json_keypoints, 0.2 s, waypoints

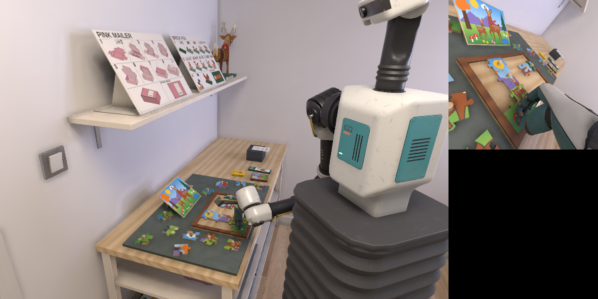R 199 -381 51, -2 -3 -100, -27 -96 4, 4, tips 15 36 124, 24 54 126, 7 56 125, -10 42 59, -22 40 53. Base. Camera 573 502 742, -30 -88 -36, -95 32 1
{"arm": {"points": [201.9, -376.4, 170.4, 202.4, -369.1, 50.1, 196.0, -391.9, 51.0], "thumb": [15.4, 36.2, 124.2], "index": [23.8, 54.0, 125.8], "middle": [6.6, 55.8, 125.3], "ring": [-9.6, 41.7, 58.6], "little": [-21.8, 40.4, 53.2]}, "base": [0.0, 0.0, 0.000]}

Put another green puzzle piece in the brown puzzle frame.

{"arm": {"points": [200.5, -377.6, 169.7, 201.5, -371.5, 49.4, 195.9, -391.6, 50.2], "thumb": [16.1, 42.3, 122.5], "index": [23.1, 51.4, 124.3], "middle": [6.3, 52.5, 123.9], "ring": [-9.7, 41.3, 58.8], "little": [-21.5, 40.4, 53.1]}, "base": [-0.2, -0.3, 0.000]}
